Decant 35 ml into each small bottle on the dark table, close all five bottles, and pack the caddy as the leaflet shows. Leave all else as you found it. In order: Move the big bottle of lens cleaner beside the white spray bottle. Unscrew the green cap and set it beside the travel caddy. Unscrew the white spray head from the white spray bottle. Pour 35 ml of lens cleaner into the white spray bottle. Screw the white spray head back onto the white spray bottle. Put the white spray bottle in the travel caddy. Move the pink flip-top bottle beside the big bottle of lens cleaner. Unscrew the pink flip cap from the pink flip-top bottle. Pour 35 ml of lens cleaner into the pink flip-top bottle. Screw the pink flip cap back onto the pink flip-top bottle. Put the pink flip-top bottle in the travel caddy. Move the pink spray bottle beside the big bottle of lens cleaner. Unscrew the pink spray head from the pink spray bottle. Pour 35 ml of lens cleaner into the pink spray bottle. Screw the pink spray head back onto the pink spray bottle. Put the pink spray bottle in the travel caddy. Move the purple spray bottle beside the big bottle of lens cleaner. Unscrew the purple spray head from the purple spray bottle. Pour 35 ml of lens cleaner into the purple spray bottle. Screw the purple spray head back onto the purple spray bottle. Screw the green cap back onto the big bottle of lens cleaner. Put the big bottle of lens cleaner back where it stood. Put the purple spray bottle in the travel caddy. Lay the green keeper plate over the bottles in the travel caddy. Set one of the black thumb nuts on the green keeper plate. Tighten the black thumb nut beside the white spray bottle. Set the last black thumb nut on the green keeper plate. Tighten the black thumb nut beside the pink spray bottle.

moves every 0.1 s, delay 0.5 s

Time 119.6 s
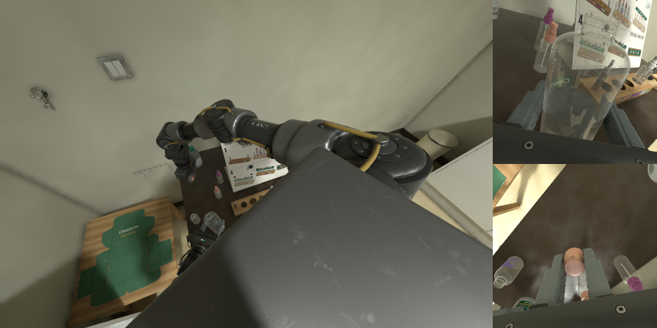C554 R430682358499600500521500598022e483583349 L464696312535521592592474471062e424643200 E456554

L497496501493500478500
L496498501494500478500
L497501501494500479500
L496504501493500480500
L496506501493500480500
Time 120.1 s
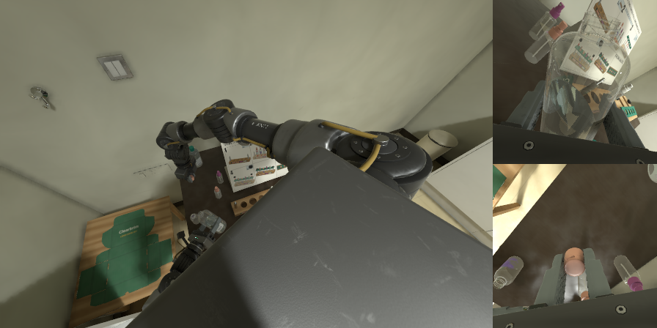C554 R430682357499600500521500598022e483583349 L462694312543517589573436477062e422642200 E456554

L496508501494500480500
L496507501494500480500
L498505501494500483500
L499501501496500487500
L499498500497500489500
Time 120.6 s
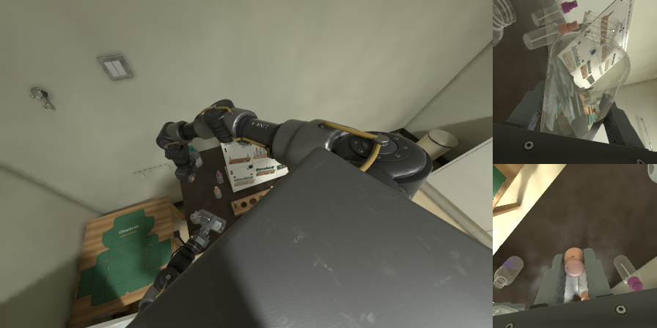C554 R430682357499600500521500598022e483583349 L460695313548510587544411486062e423642204 E456554

L499497500497500491500
L499499500498500494500
hold
hold
hold
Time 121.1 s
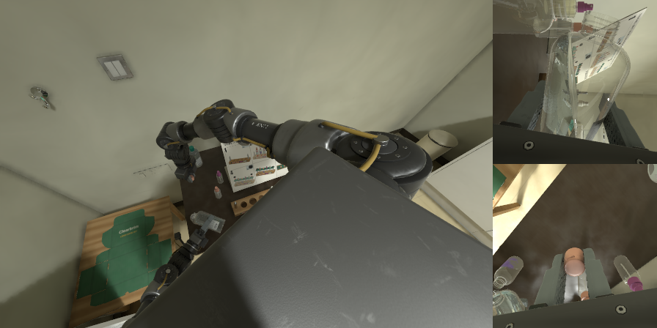C554 R430682357499600500521500598022e483583349 L459697313550504587519402494062e425642209 E456554

hold
hold
hold
hold
hold
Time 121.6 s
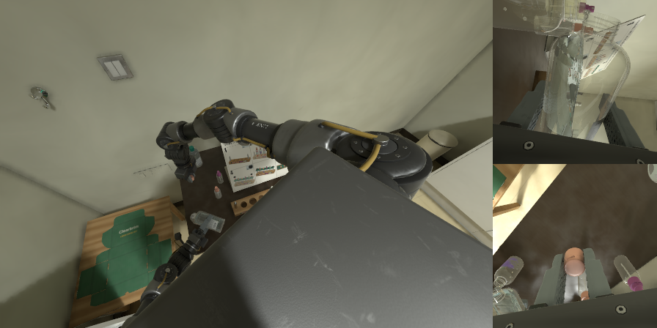C554 R430682357499600500521500598022e483583349 L459696313550503587512401496062e425642210 E456554

hold
hold
hold
hold
L500498500500500499500
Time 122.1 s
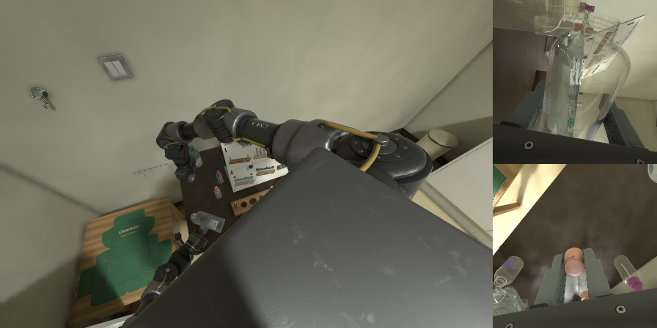C554 R430682357499600500521500598022e483583349 L459696313550503587512401496062e425642210 E456554

L501498500499500498500
L501498499499500498500
L500498499499500498500
L500498500500500498500
L500497500500500498500
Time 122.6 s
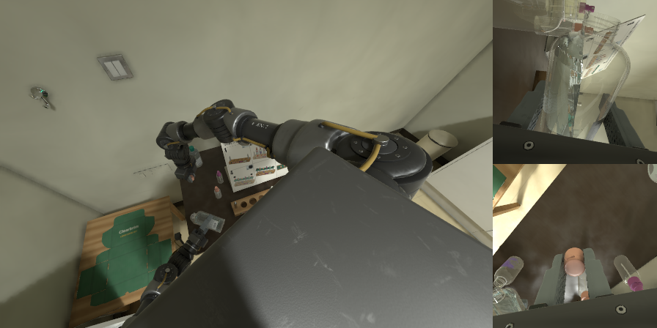C554 R430682358499600500521500598022e483583349 L459696313550503587512401496062e425642210 E456554

hold
hold
L501500500500500499500
hold
L500499500
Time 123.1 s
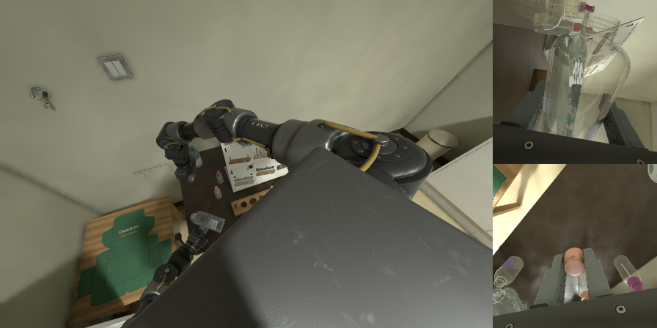C554 R430682358499600500521500598022e483583349 L459695313550502587508400497062e426642210 E456554

hold
hold
hold
hold
hold
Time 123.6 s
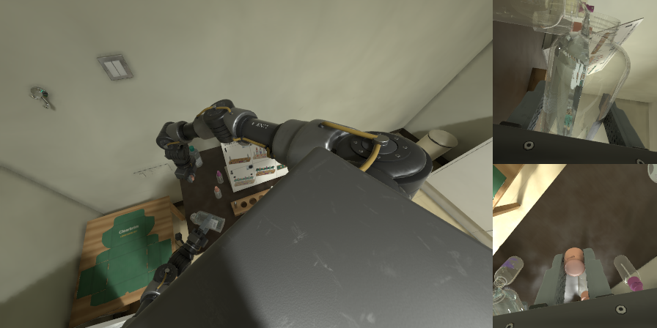C554 R430682358499600500521500598022e483583349 L459695313550501587507400498062e426642210 E456554

L501499500
L501499500500500499500
hold
L500499500
hold
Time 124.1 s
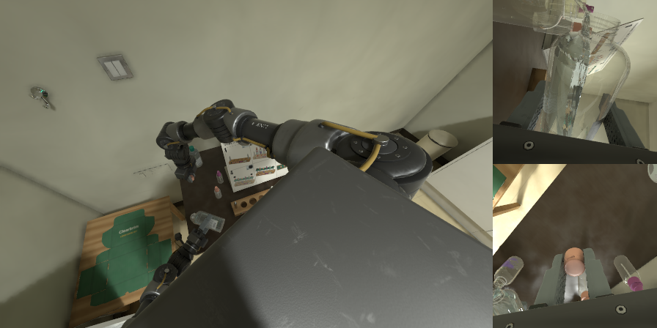C554 R430682358499600500521500598022e483583349 L459695313550501587507400498062e426642209 E456554

hold
hold
hold
hold
hold
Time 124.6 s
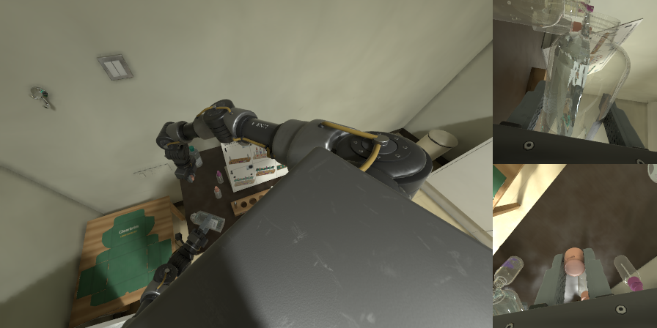C554 R430682357499600500521500598022e483583349 L459695313550501587506400498062e426642209 E456554

hold
hold
L500499500499500499500
hold
hold
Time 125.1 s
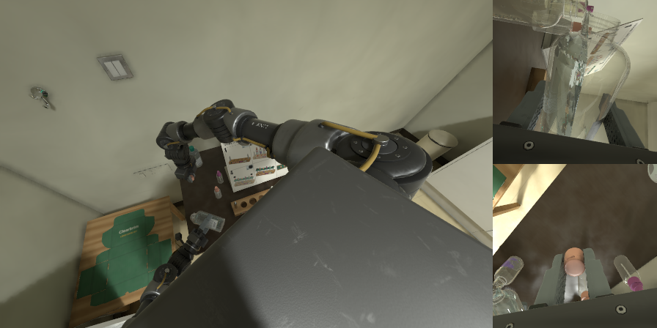C554 R430682357499600500521500598022e483583349 L459695313550501587506400498062e426642209 E456554

hold
hold
hold
hold
L500499499
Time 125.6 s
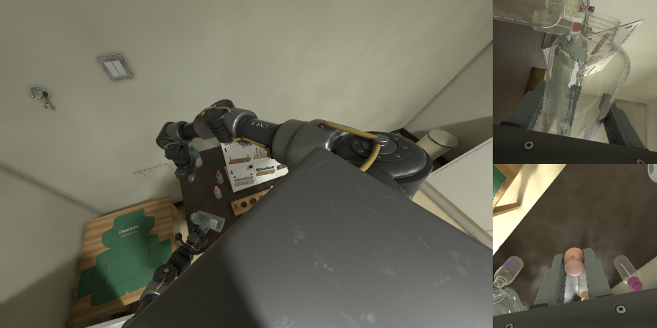C554 R430682357499600500521500598022e483583349 L459695313550502587505400499062e426642209 E456554

hold
hold
L501499500
hold
hold
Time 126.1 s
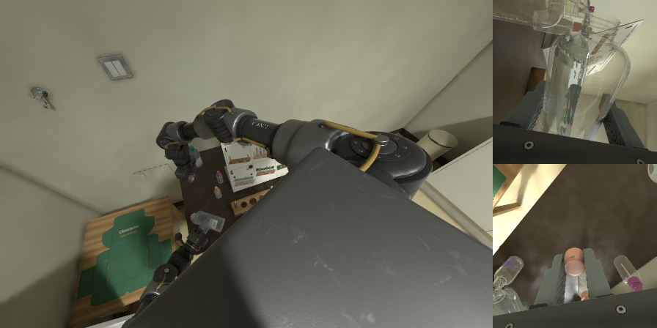C554 R430682357499600500521500598022e483583349 L459695313550501587505400499062e426642209 E456554

hold
hold
hold
hold
hold
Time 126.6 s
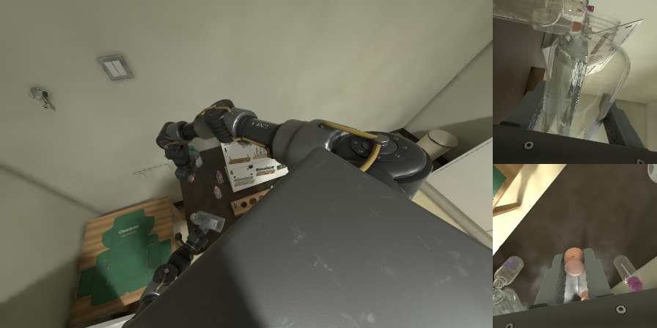C554 R430682357499600500521500598022e483583349 L459695313550502587505400499062e426642209 E456554

L500499500500500499500
hold
hold
hold
hold
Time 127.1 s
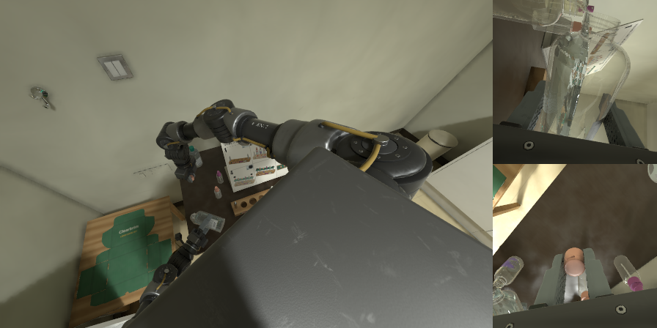C554 R430682357499600500521500598022e483583349 L459695313550501587505400499062e426642209 E456554

hold
hold
L500499500
hold
hold
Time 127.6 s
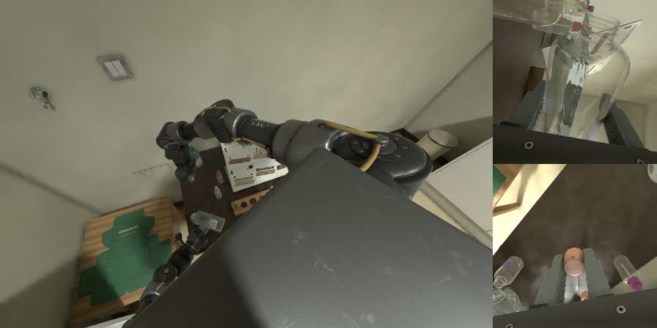C554 R430682357499600500521500598022e483583349 L459695313550501587504400499062e426642209 E456554

hold
hold
hold
L500499500500500499500
hold
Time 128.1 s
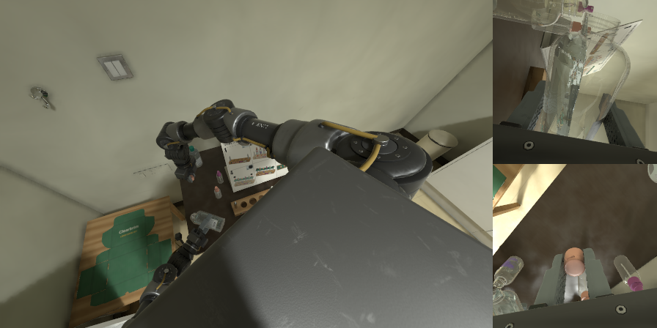C554 R430682357499600500521500598022e483583349 L459694313550501587504400499062e426642209 E456554

hold
hold
hold
hold
hold
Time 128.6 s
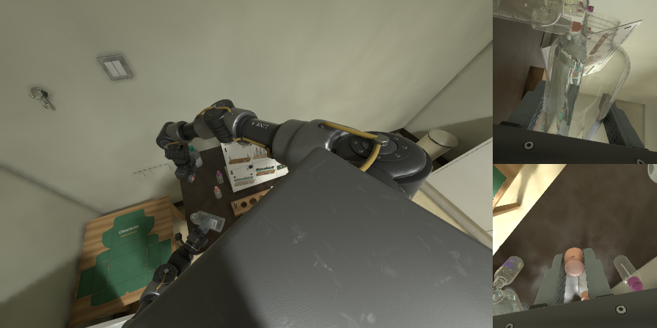C554 R430682358499600500521500598022e483583349 L459694313550501587504400499062e426642209 E456554

hold
hold
L500499500500500499500
hold
hold
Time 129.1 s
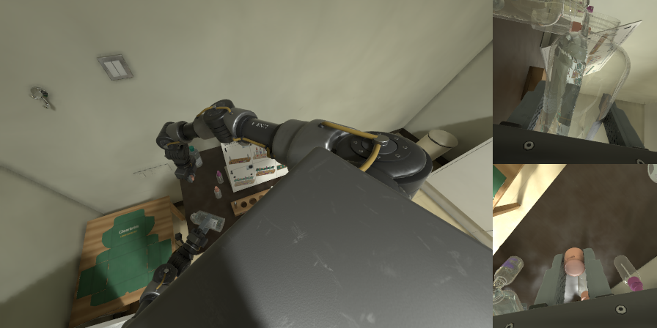C554 R430682357499600500521500598022e483583349 L459694313550501587504400499062e426642209 E456554

hold
hold
hold
hold
hold
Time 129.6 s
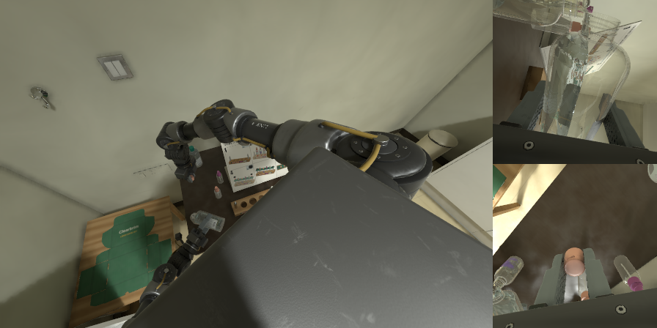C554 R430682357499600500521500598022e483583349 L459694313550500587503400499062e426642209 E456554

hold
hold
hold
hold
hold
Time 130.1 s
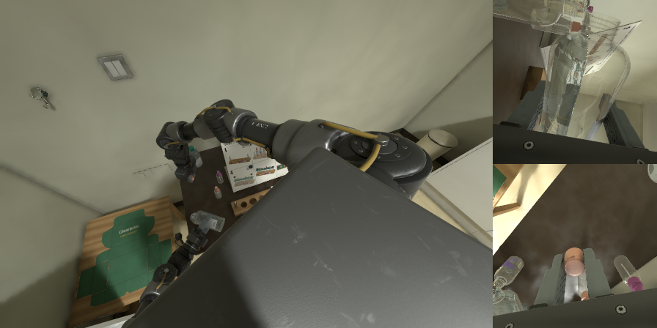C554 R430682357499600500521500598022e483583349 L459694313550500587503400499062e426642209 E456554

hold
hold
hold
hold
hold
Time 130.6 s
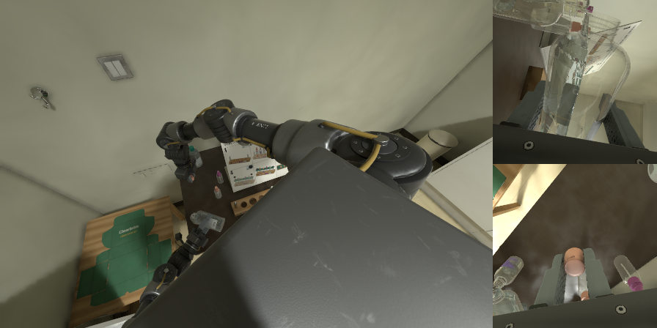C554 R430682357499600500521500598022e483583349 L459694313550500587503400499062e426642209 E456554

hold
L500499499
hold
hold
hold
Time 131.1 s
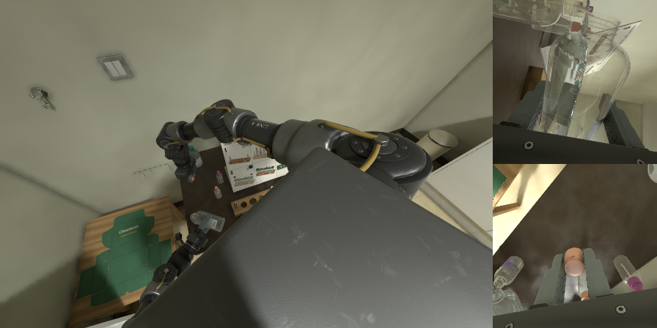C554 R430682357499600500521500598022e483583349 L459694313550500587503400499062e426642209 E456554

hold
hold
hold
L500502500500500502500
L500504500501500505500
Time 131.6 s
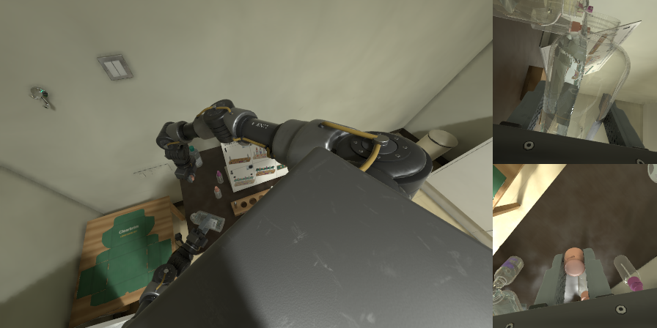C554 R430682358499600500521500598022e483583349 L459694313550500587503400499062e426642209 E456554

L500505500502500506500
L500504500502500506500
L500503500501500504500
L499501500
hold
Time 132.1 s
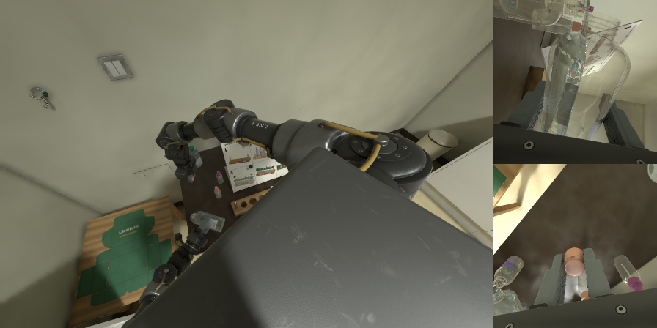C554 R430682358499600500521500598022e483583349 L459695313550501587505400499062e426642209 E456554

hold
hold
hold
hold
hold
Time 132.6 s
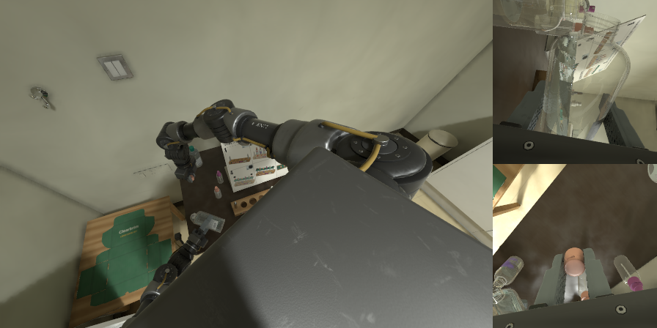C554 R430682357499600500521500598022e483583349 L459696313550503587512401497062e425642210 E456554

hold
hold
hold
L502495499503500508500
L504491499505500515500
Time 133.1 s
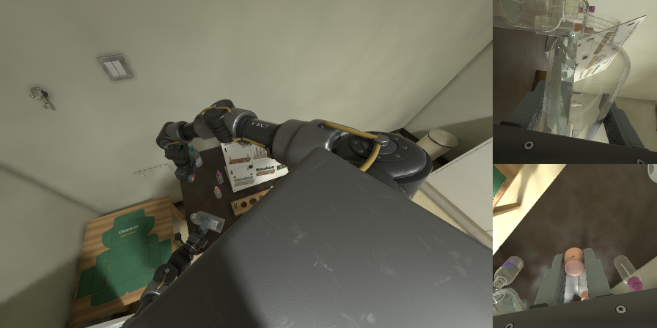C554 R430682357499600500521500598022e483583349 L459696313550503587512401497062e425642210 E456554

L505489498506500519500
L505490498507500521500e497501485
L505492498507500522500e498500487
L504494499507500522500e497500490
L503497499507501521500e496500493
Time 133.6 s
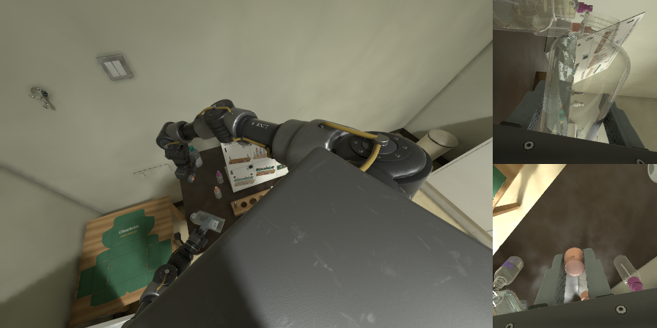C554 R430682357499600500521500598022e483583349 L459695313550505587522403493062e424642206 E456554

L503500499507501521500
L503503499507500522500
L503504499507500522500
L504506498507500522500
L504506499507500521500
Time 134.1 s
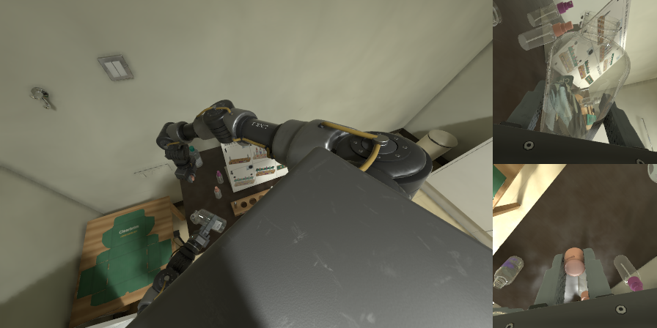C554 R430683357499600500521500598022e483584349 L461692313546513588554418483062e423642201 E456554

L504506499507500521500
L503506499507500522500
L503506499507500522500
L503507499507500521500
L502510499506500519500
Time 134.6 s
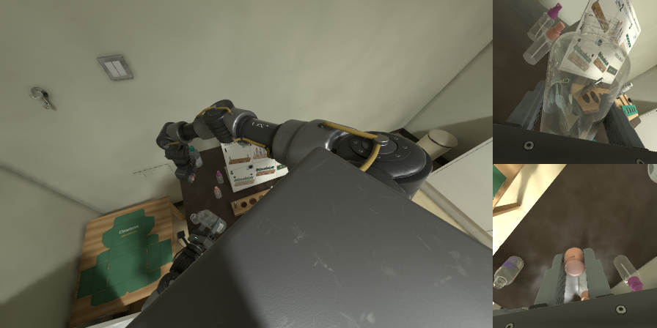C554 R430683358499600500521500598022e483583349 L463694312541519589581448474062e422642199 E456554

L502513499505500516500
L501512500503500511500
L501509500502500505521
L499505499
L500502499
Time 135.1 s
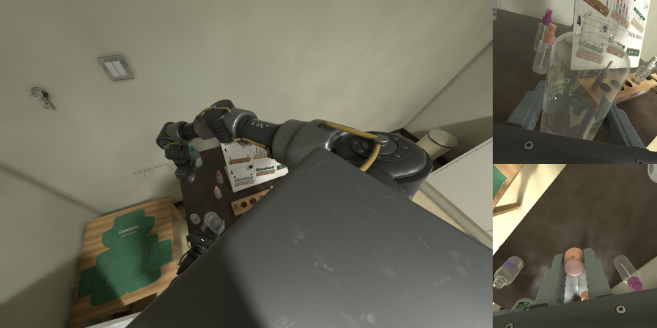C554 R430683358499600500521500598022e483583349 L464698311532522592595489470062e425643200 E456554

hold
hold
hold
hold
L500500500500500501500
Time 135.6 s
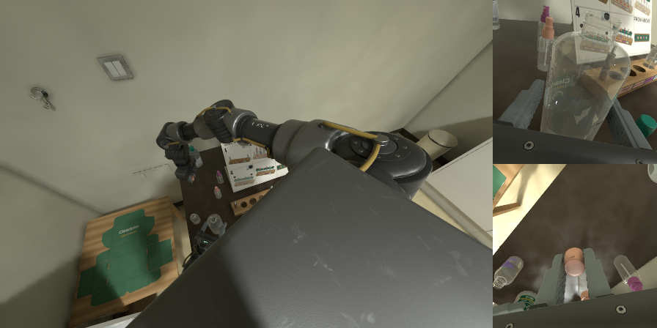C554 R430683357499600500521500598022e483583349 L465702311530521593595500469079e428644202 E456554

R500500498500498500500
R501502490500489500500
R502505481500479499500 L499499498
R504508471500468499500 L497497490
R505510463500459500500 L493495479
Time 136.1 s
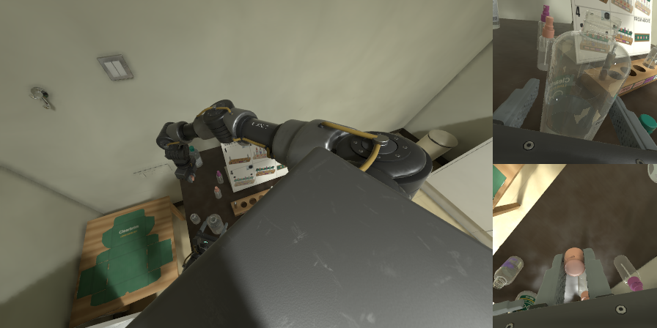C554 R430683357499600500521500598022e483583349 L465702311530522593595500469083e428644202 E456554

R505511460500456500500 L489493468
R505511458500455500500 L486492462500500500474
R505511459500455500500 L482494470
R505511460499455500500 L475498484
R505511461499455500500 L466505500
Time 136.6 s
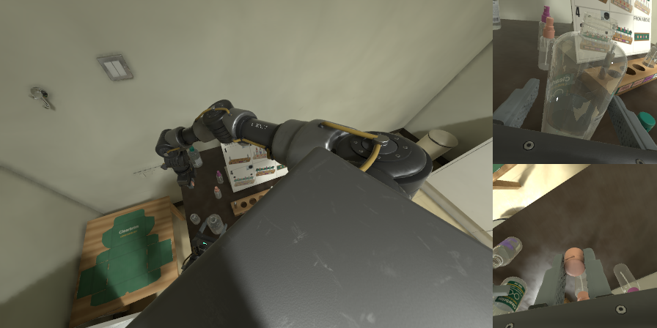C554 R431685348500600500486500599022e483583348 L464702309530522593595500469083e427644200 E456554

R505510463499457500500 L458510511
R504508469500465500500 L454511517
R502506477500475500500 L456510517
R501503488500486500500 L465509513
R501501496 L476506509
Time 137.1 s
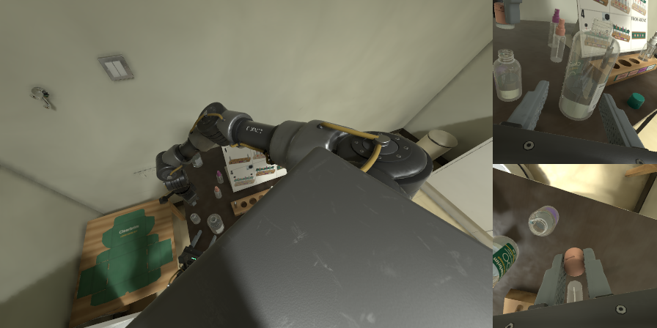C554 R434692326500600500414500551022e478583344 L452700296530522593595500470057e416641187 E456554

L488503505
L495501502
hold
hold
L503502509
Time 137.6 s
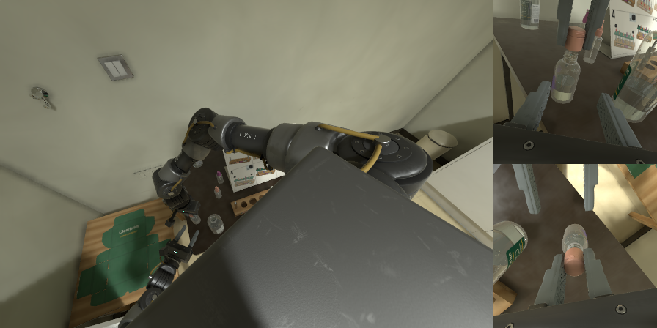C554 R435694316500600500401500513022e474583340 L434704303530522593595500469057e411639195 E456554

L507505519
L510506528
L510507531
R500502501 L509506529
R499504501 L507505521
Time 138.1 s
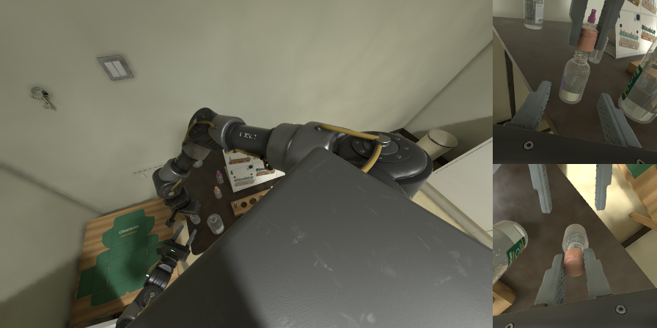C554 R435694316500600500401500514022e474583340 L431705304530522593595500469057e411638197 E456554

L503502511
L501501504
hold
L500500500500500500471
hold
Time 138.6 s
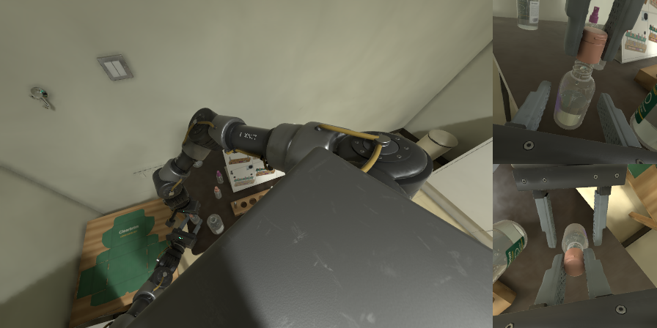C554 R435695316500600500401500514022e474584339 L436708317530522593595500469057e418639212 E456554

hold
hold
hold
hold
hold
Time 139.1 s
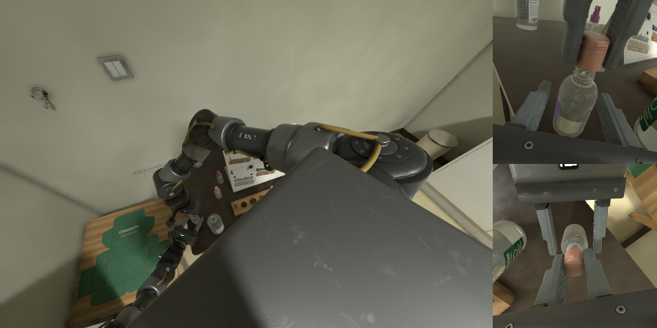C554 R435695316500600500401500514022e474584339 L436709320530522593595500469057e421639216 E456554

hold
R500501500
R500502500
R500504500
R500505500
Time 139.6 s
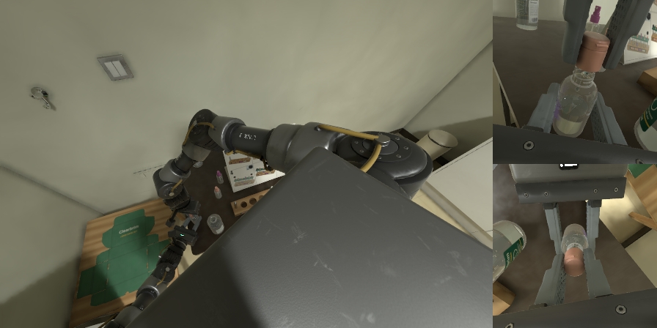C554 R435695316500600500401500514022e474584339 L436709320530522593595500469037e421639216 E456554

R501505500
R500500500
hold
hold
hold
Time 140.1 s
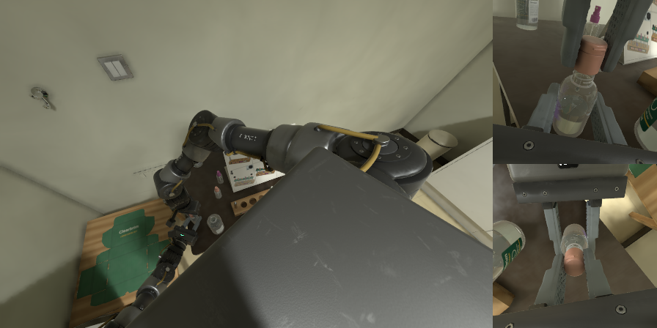C554 R435696316500600500401500514022e474585339 L436709319530522593595500469037e421639217 E456554

hold
hold
R501500501
hold
R500500501
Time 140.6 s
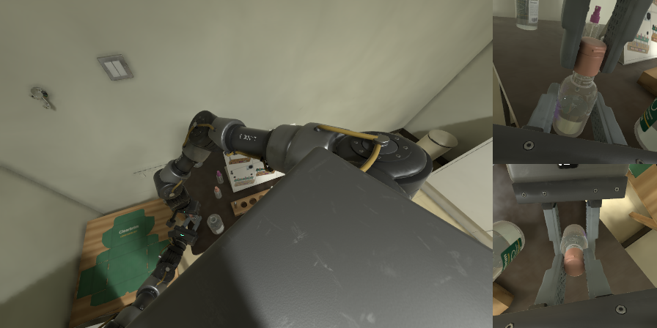C554 R435697316500600500401500514022e474585339 L436709319530522593595500469037e421639216 E456554

R499500500
R499500499
R500500498
R502500498
R503500499
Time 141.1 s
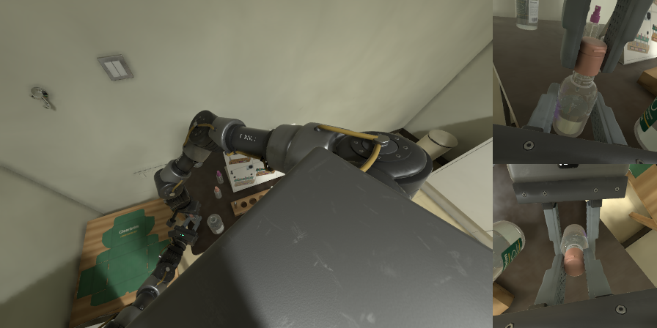C554 R435697316500600500401500514022e474585339 L436709320530522593595500469037e421639216 E456554

R503500500
R502500502500500499500
R501500502
R500500502
R499501501
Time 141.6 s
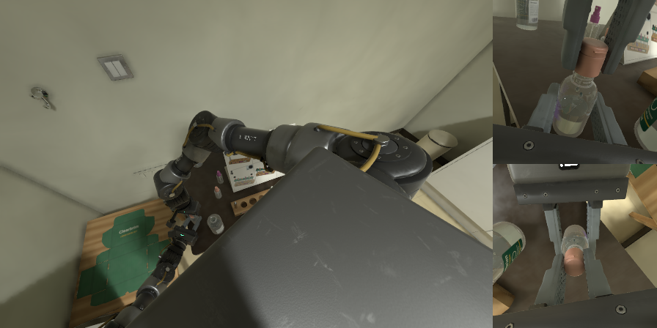C554 R435697316500600500401500514022e474585339 L436709319530522593595500469037e421639216 E456554

R498501501
R499501500
R501501499
hold
R501501500
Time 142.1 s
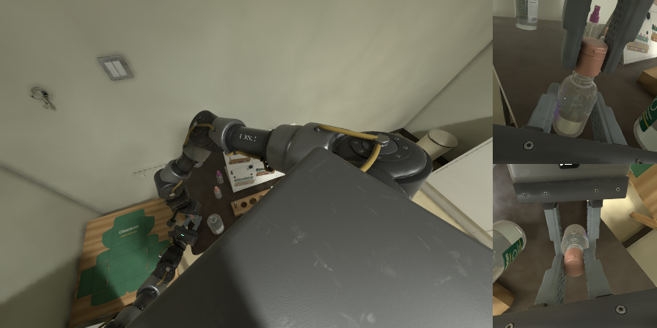C554 R435697316500600500401500514022e474585339 L436709320530522593595500469037e421639216 E456554

hold
hold
R501502500
R501504500500503500500
R501503500500521500500
